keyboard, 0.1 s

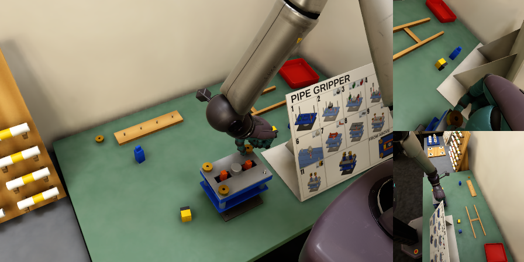R 135 680 574, -1 100 1, 78 0 63, 8, tips 14 30 124, 16 62 124, 6 43 67, -9 40 60, -21 39 54. Camera 807, 0 73 68, 100 0 0

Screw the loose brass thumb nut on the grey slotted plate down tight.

> e12 x8 thumb 0 -4 2 index -1 4 2 middle 0 0 -1
